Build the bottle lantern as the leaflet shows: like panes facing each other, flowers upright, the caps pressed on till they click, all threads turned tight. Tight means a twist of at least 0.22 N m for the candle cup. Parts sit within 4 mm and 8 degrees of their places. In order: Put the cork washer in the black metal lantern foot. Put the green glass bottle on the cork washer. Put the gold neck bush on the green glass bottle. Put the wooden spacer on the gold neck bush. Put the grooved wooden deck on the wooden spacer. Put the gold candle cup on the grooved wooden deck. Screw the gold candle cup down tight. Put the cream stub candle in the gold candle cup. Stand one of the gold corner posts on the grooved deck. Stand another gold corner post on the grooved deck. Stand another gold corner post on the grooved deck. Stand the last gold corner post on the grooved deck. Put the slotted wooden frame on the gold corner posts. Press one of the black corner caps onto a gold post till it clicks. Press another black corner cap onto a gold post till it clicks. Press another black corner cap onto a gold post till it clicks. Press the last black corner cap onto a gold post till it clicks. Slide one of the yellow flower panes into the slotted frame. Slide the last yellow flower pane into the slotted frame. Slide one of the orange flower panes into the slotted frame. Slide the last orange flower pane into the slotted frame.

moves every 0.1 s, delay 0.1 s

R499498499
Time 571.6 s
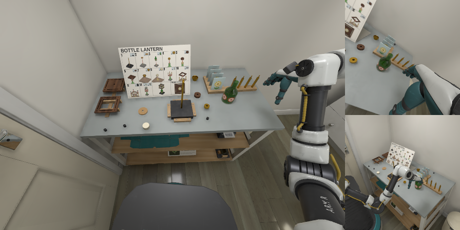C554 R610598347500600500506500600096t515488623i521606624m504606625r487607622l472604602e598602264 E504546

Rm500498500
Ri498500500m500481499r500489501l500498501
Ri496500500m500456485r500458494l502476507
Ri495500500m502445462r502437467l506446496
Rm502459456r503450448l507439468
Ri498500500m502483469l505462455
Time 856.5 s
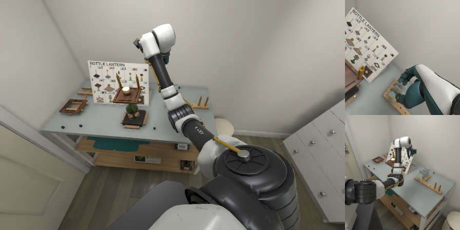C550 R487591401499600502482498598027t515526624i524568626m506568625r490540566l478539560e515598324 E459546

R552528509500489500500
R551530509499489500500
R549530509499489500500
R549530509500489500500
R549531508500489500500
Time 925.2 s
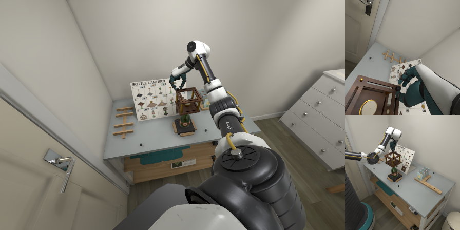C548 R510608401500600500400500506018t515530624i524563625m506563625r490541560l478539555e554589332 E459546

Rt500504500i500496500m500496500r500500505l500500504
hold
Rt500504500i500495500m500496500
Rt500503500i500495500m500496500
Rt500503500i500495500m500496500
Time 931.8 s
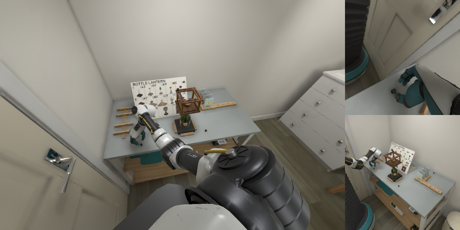C548 R451679351500600500426500433026t515526625i524568625m506567625r490540566l479539559e506621302 E459546

hold
hold
R500498499
R500503500
R500513500
R501521500
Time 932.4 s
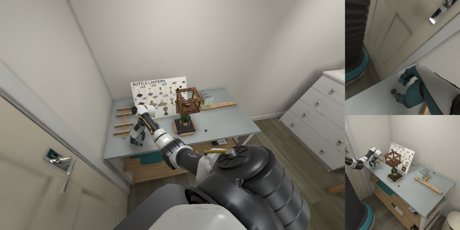C548 R451679350500600500426500433026t515526625i524568625m506567625r490540566l479539559e506621302 E459546

R500524500
R500519500
R500511499
R500504498
hold
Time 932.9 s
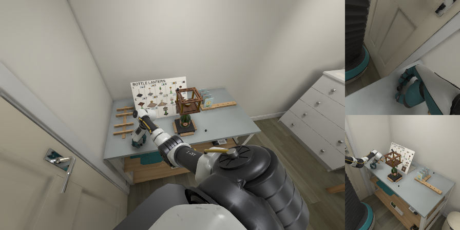C548 R451689351500600500426500433026t515526625i524568625m506567625r490540566l479539559e504619304 E459546

Rt500501500
hold
hold
Rt500506500i500496500m500495500
hold
Ri500496500m500495500
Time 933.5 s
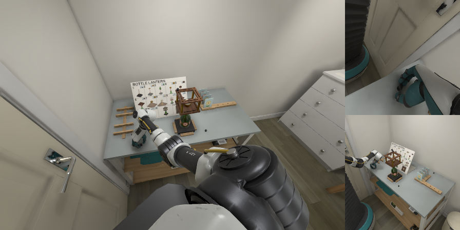C548 R451689351500600500426500433023t515527625i524566625m506565625r490540566l479539559e503619304 E459546

Rt500507499i500496500m500495500
Ri500496500m500495500
Rt500506499i500496500m500495500
Rt500505500i500496500m500495500
Ri500496500m500495500
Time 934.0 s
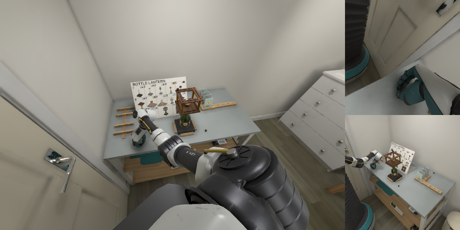C548 R451689351500600500426500433010t515533624i524560625m506557625r490540566l479539559e503619304 E459546

Rt500499500i500495500m500500499
Rt500505498i500499499m500498498
Rt500510497i499498499m500497498r500500498l500500498
Rt501514496i499497498m500495498r500500497
R500494499r500500497l501500497
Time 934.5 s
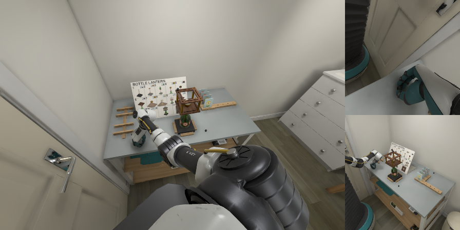C548 R451689351500600500426500433007t515535624i524558625m506556625r490540565l479539558e503619304 E459546

R500485498i499495498m500494498r500500497
R500481499t501510497i499494498r500500497l501501498
R500485498r500500497l500500498
hold
R500496499r500501497l500500498
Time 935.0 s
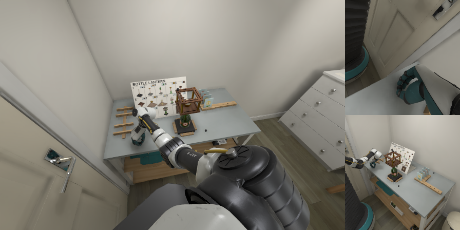C548 R451684351500600500426500433006t516535624i524558625m507555625r490540560l479540555e505620303 E459546

hold
Rr500501498l500501498
hold
R501497500500501500500r499501498l500501498
R504487506500505500500
R507475513500511500500
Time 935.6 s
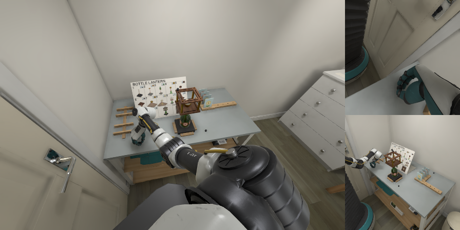C548 R451683351500600500426500433006t516535624i524558625m507555625r490541557l478541552e505620303 E459546

R510461521501516500500r500502499l500501499
R512455524500519500500
R514452526500521500500
R513452526500521500500
R513452526500521500500
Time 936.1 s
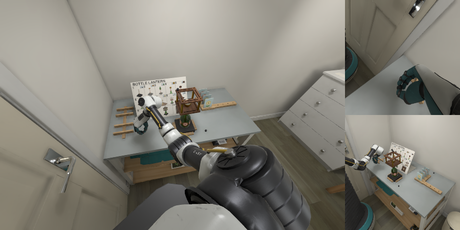C548 R456665362500600500410500457006t516535624i524558625m507555625r490543555l478542550e514621306 E459546

R513452526500521500500
R513452527500521500500
R513451527500521500500
R513451527500521500500
R513451526500521500500
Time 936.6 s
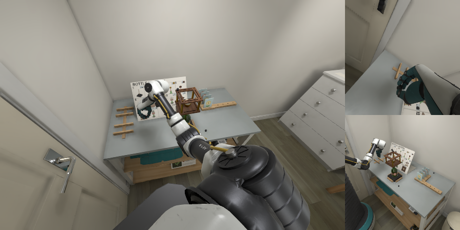C548 R462642376500600500400500491006t516535624i524558625m507555625r490543555l478542550e522617314 E459546

R513451526500521500500
R513451526500521499500
R513452526500521499500
R513452526500521500500
R513451527500521500500
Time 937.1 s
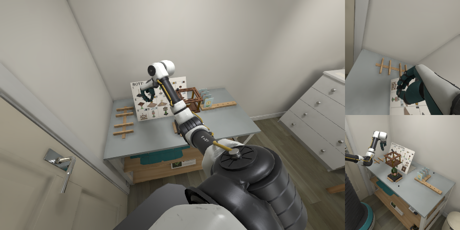C548 R468620389500600500403500525006t516535624i524558625m507555625r490543555l478542550e524609322 E459546

R513451526501521500500
R512456523501519500500
R510465518500515500500
R506477511500509499500
R502488504
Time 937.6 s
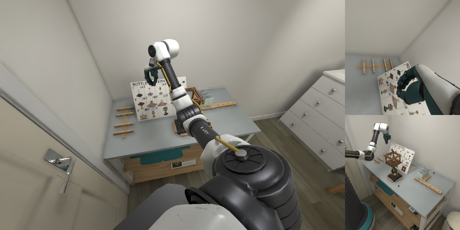C548 R474600401500600499415500553006t516535624i524558625m507555625r490543555l478542550e521598329 E459546

R500496499501501500500
hold
hold
hold
hold
B499499501
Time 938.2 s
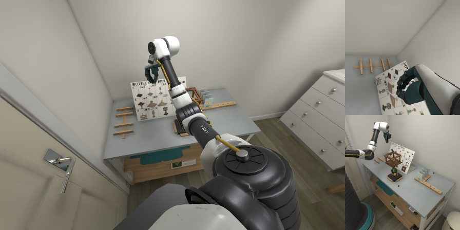C548 R474599401500600500416500555006t516535624i524558625m507555625r490543555l478542550e520596330 E459546

B497497502
B495495504
B494492506
B492490507
B490487509
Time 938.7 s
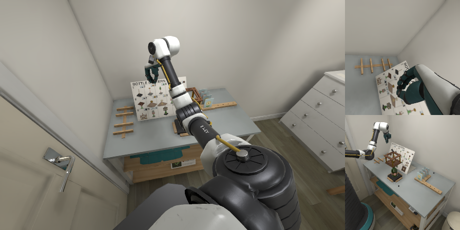C548 R475599401500600500416500555006t516535624i524558625m507555625r490543555l478542550e521596330 E459546

R500499499 B488485510
B487483512
B485482513
R499498498 B483479515
B481477517
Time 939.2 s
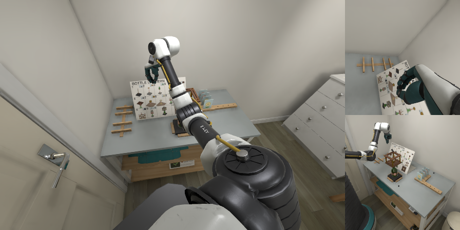C548 R475599401500600500416500555006t516535624i524558625m507555625r490543555l478542550e520596330 E459546

B480475518
B478473519
B477471520
B476469522
B475468523
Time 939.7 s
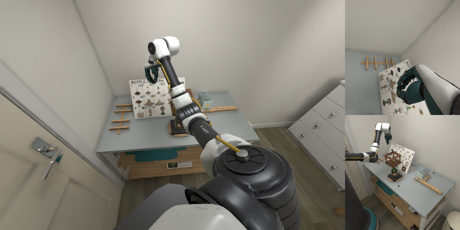C548 R475599401500600500416500555006t516535624i524558625m507555625r490543555l478542550e520596330 E459546

B474467524
B472465525
B472464526
B471462527
B470462527
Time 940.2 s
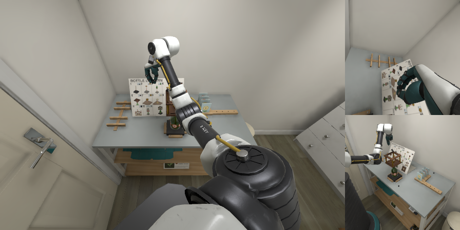C548 R474599401500600500416500555006t516535624i524558625m507555625r490543555l478542550e520596330 E459546

B469460528
B468460529
B467458530
B467458530
B468458530
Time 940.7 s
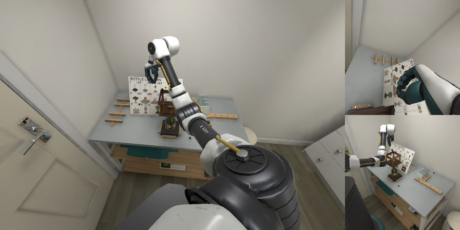C548 R474599401500600500416500555006t516535624i524558625m507555625r490543555l478542550e520596330 E459546

B467457530
B466457530
B466457531
B466457531
B467457530
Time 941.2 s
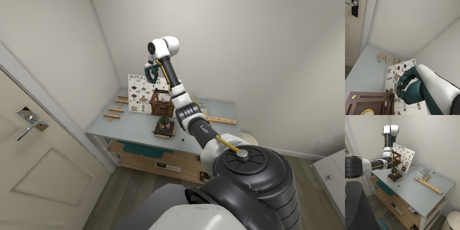C548 R474599401500600500416500555006t516535624i524558625m507555625r490543555l478542550e520596330 E459546

B467457530
B468458530
B467459530
B468460528
B469460528
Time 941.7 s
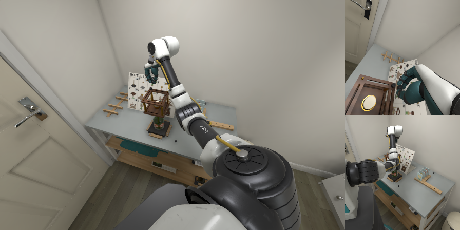C548 R474599401500600500416500555006t516535624i524558625m507555625r490543555l478542550e519596330 E459546

B470461528
B470462527
B471463526
B473465525
B474467524
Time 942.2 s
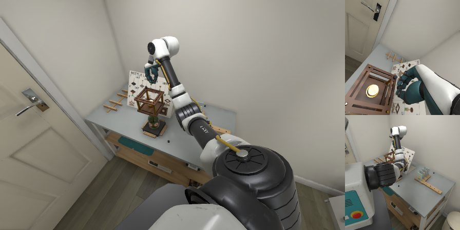C548 R474599401500600500416500555006t516535624i524558625m507555625r490543555l478542550e520596330 E459546

B474468523
B476470522
B477471520
B479473519
B480475518
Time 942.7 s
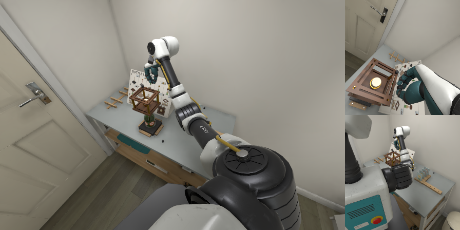C548 R474599401500600500416500555006t516535624i524558625m507555625r490543555l478542550e519596330 E459546

B482478517
B483479515
B485481513
B487483512
B489486510
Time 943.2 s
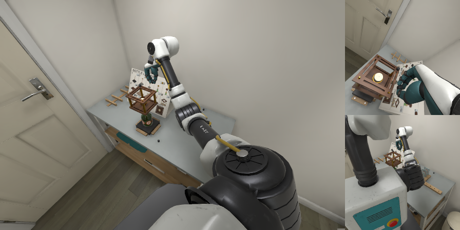C548 R474599401500600500416500555006t516535624i524558625m507555625r490543555l478542550e519596330 E459546

B490488509
B492490507
B493492506
B495495504
B498497502
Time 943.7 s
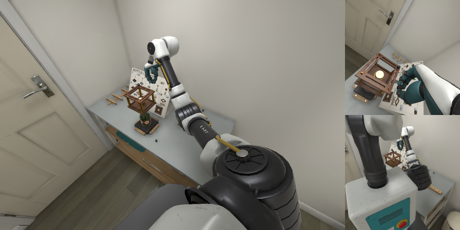C548 R474599401500600500416500555006t516535624i524558625m507555625r490543555l478542550e519596330 E459546

hold
hold
hold
hold
hold
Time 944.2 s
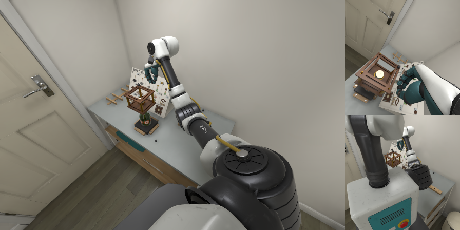C548 R474599401500600500416500555006t516535624i524558625m507555625r490543555l478542550e520596330 E459546

hold
hold
hold
R497503498t502511496m499494497
R495509497
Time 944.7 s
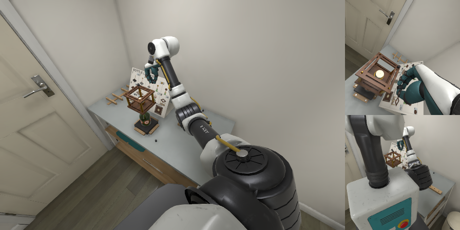C548 R474599401500600500416500555006t516535624i524558625m507555625r490543555l478542550e520596330 E459546

R494514496
R494513497
R495508498500499500500
R497503498
R499500498
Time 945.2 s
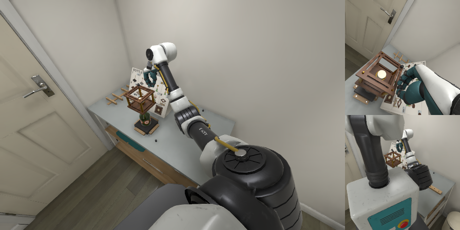C548 R472605401500600500416500555005t517536624i524558625m506555625r490543555l478542550e519599328 E459546

Rt500510497m500496498
hold
hold
hold
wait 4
R500499493
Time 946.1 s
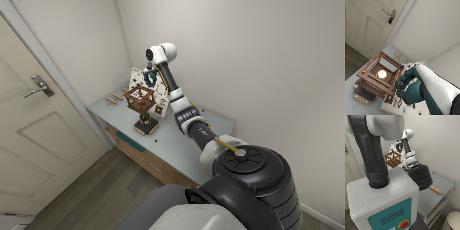C548 R472605401500600500416500554006t517536624i524558625m506555625r490543555l478542550e519599328 E459546

R501501488
R501504489t499511497
R501505494
R500505498
R500505499
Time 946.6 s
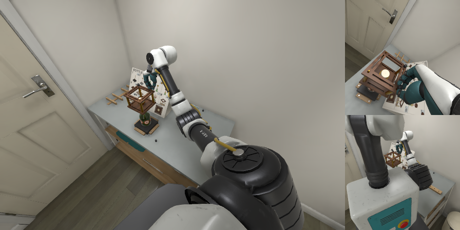C548 R472607398500600500416500554006t516536624i524558625m506555625r490543555l478542550e521602326 E459546

R500506499
R500508498
R500505498
hold
hold
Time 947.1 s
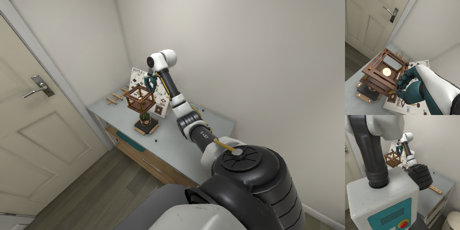C548 R472611398500600500416500554006t516536624i524558625m506555625r490543555l478542550e522604325 E459546

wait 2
Rt500505498i499497499m500498499
Rt501500500i500499500m500499500
Rt500498500i500502500m500502500
Rt500496500i500504500m500504500
Rt499495500i500506500m500508500r500499502l500499501
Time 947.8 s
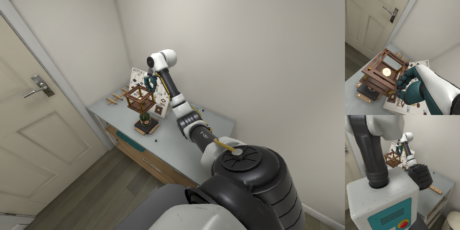C548 R472611398500600500416500554009t516534625i524559625m506556625r490543555l478542550e522604325 E459546

Rt499496500i500505500m500508500r500496504l501498505
Rt499499500i500502500m500504500r500499505l500499504
Rr500499503l501498504
R499496498r500501505l501499504
R499491498l501499504
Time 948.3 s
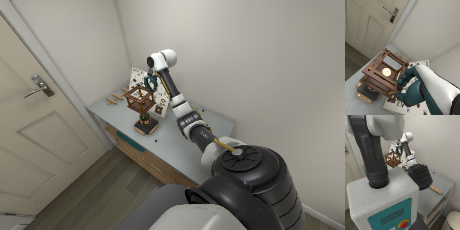C548 R472611398500600500416500554019t515530624i524564625m506564625r490541560l478540555e522604325 E459546

R499489499
Rr500500502l500500502
hold
R500498498r500499501
Rr500499501
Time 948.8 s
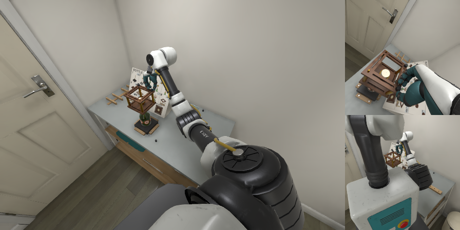C548 R472608398500600500416500554019t515530624i524564625m506564625r490541565l479539560e521602326 E459546

Rt500505500i500496500m500495500
hold
Rt500505500i499496500m500495500
Rt500505500i499495500m500495500
Rt500505500m500495500
Rt500505500i500495500m500495500
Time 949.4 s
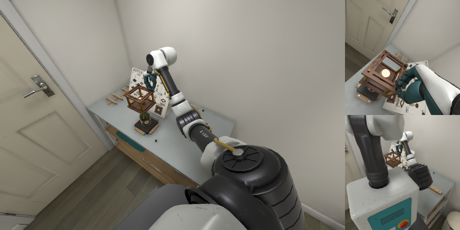C548 R472608398500600500416500554006t515537625i523558625m506557625r490540566l479539560e521603326 E459546

Rt500500499i500495500m500499500
Rt500500499i500495500
Rt500504499i500499500m500498499
Rt501510498i499498499m499495498r500500499l500500499
Rr500500497l501500497
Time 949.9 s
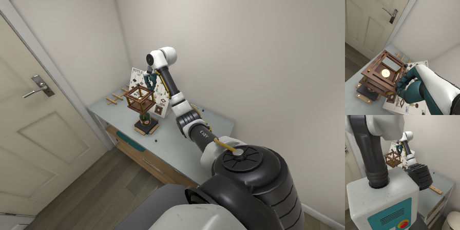C548 R472608398500600500416500554001t515538624i524554626m507555626r490540566l479539560e521603326 E459546

R500501498i499497498
R499504498t500507498i499496498m500495498r500500497l501500497
R499506498i500497499m500496498r500500497
R499508498500500499500r500501498l500501498
R500511498
